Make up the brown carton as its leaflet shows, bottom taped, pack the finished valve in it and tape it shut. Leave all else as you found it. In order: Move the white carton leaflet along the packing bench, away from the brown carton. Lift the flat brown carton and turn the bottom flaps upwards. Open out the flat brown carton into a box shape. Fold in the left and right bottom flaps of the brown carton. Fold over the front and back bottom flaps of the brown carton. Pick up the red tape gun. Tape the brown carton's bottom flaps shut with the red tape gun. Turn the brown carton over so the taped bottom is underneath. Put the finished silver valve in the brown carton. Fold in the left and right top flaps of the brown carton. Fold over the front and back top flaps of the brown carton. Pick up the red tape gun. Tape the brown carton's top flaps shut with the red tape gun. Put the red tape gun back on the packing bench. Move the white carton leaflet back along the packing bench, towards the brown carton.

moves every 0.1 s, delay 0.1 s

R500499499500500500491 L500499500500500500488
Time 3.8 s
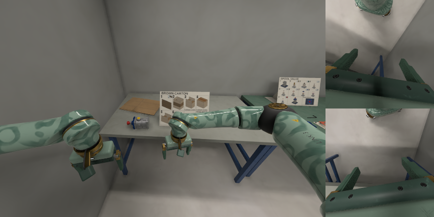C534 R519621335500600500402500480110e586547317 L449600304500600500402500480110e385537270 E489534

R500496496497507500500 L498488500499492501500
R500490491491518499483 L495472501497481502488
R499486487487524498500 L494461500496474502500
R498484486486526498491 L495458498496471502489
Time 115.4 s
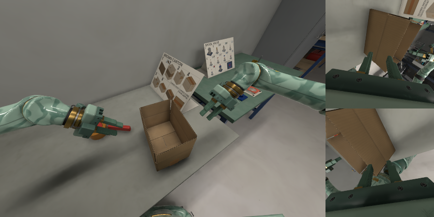C546 R548585328450584478586552500036e624538285 L457587314565575514571434527037e369538258 E497546

R517486490511500472500 L480489501498510527500
R517485489511500473500 L480488502498509527500e514474526
R516485489511499473500 L480488501498510527500
R512489492507499481500 L479487501497510527500
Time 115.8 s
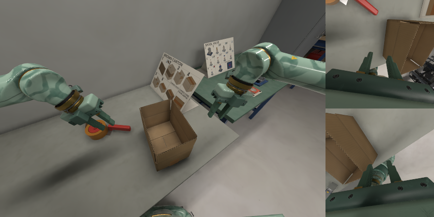C546 R556579323487599496599513505036e622528286 L447582315531595505593468517037e375527268 E497546

R505495497503500492500 L479486502497510527500
R501499499500500498500 L486489501498507519500
L495495500
L499499499
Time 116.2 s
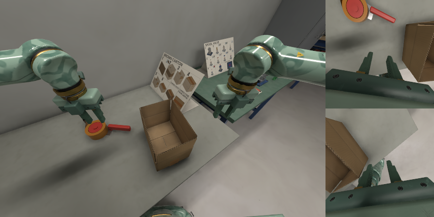C546 R558577322500600501600500506036e621526287 L440577316501600501600499506037e380519274 E497546

hold
hold
hold
B500500501
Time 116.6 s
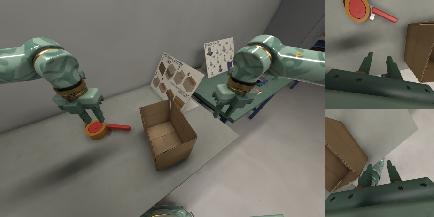C546 R558577322500600500600500506036e621526287 L440577315500600500600500506037e380519274 E497546

B500500505
B500500511
B500500519
B499501527
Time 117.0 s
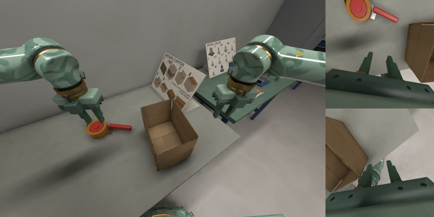C546 R558577322500600500600500506036e620526288 L440577315500600500600500506037e380519273 E497546

B499501533
B499501539
B499502546
B499502552
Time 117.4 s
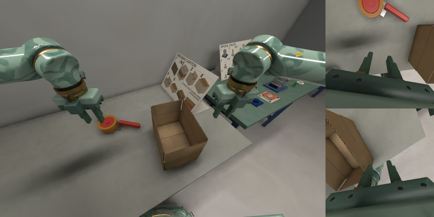C546 R558577322500600500600500506036e620526289 L440577315500600500600500506037e379519272 E497546

B499502559
B498502563
B498502568
B498502572
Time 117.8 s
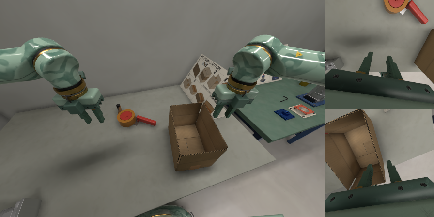C546 R558577322500600500600500506036e619526290 L440578315500600500600500506037e379519270 E497546

B498502574
B498502578
B498502581
B498503581
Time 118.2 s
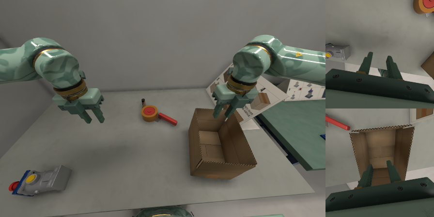C546 R558577322500600500600500506036e619526290 L440577315500600500600500506037e378519270 E497546

B498503582
B498502583
B498502582
B498503581
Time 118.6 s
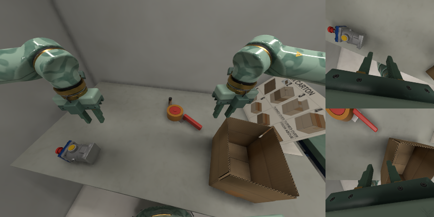C546 R558577322500600500600500506036e619526290 L440578315501600500600499506037e378519270 E497546

B498503579
B498502577
B498502573
B498502570
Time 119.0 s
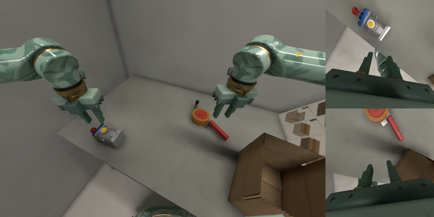C546 R558577322500600500600500506036e619526290 L440578315501600500600499506037e379519270 E497546

B498502566
B499502561
B499502555
B499501550
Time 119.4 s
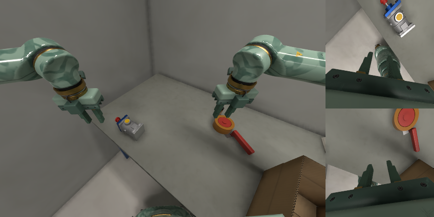C546 R558577322500600500600500506036e620526289 L440578315501600500600499506037e379519271 E497546

B499501544
B499501537
B499501530
B499501523
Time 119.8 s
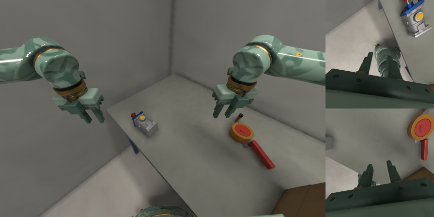C546 R558577322500600500600500506036e621526288 L440578315501600500600499506037e380519273 E497546

B500501515
B500500508
hold
hold
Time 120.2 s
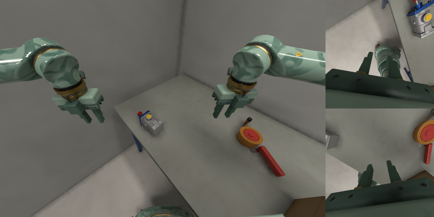C546 R558577322500600500600500506036e621526287 L440578315501600500600499506037e380519274 E497546

hold
hold
R478502508492494498521
R456504516485488497536
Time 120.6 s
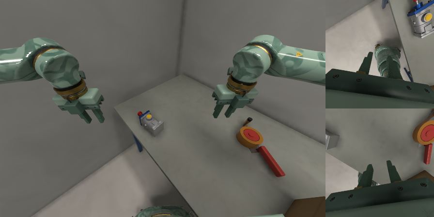C546 R557577323500600499600500507036e617525291 L440577316500600500600500506037e380519274 E497546

R447508520488485498500
R448512521494485500512
R450515520500485502500
R450517521503484504511
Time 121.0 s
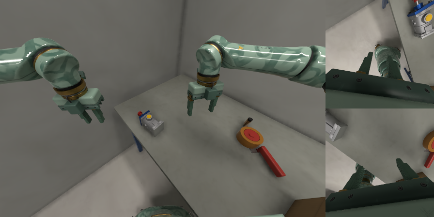C546 R535581331505599484596500529085e593525307 L440577315500600500600500506037e380519274 E497546

R449519521505484504500
R448521520507484505510
R448521518507484505500
R448521516507484505500
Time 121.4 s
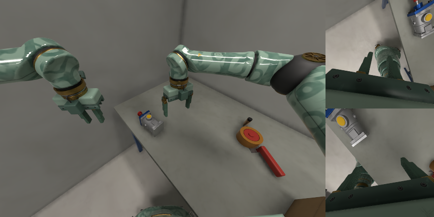C546 R512590340502600491586503551106e573530313 L440578315500600500600500506037e380519274 E497546

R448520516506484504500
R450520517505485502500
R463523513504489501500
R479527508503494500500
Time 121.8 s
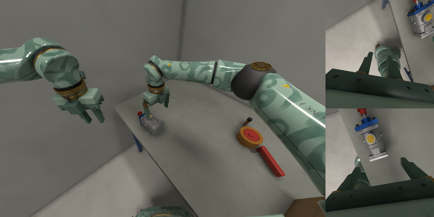C546 R490599347500600498572501569106e552536313 L440578315500600500600500506037e381519274 E497546

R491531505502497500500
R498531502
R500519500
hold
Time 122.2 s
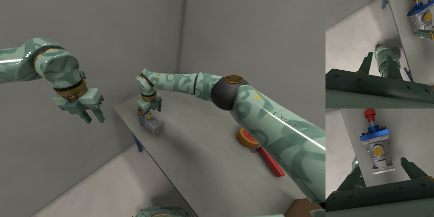C546 R487612349500600499569500572106e547543312 L440577315500600500600500506037e380519274 E497546

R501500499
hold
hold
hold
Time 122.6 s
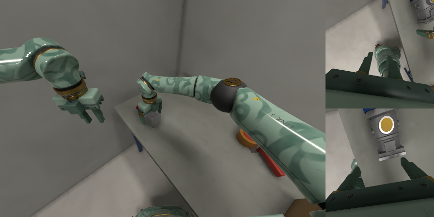C546 R487612349500600500569500572106e547544312 L440577315500600500600500506037e380519274 E497546

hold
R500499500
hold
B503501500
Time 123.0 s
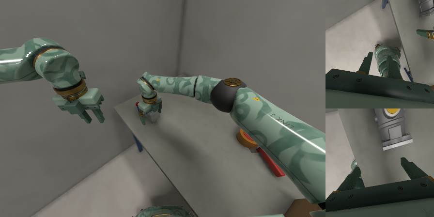C546 R487612349500600500569500572106e547544312 L440577315500600500600500506037e380519274 E497546

B507504500
B511506499
B514508498
B517510498
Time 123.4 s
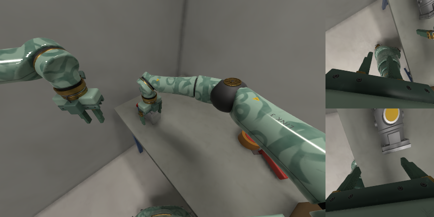C546 R487612349500600500569500572106e547544312 L440578315500600500600500506037e380519274 E497546

B520511498
B522512498
B522512498
B522512498
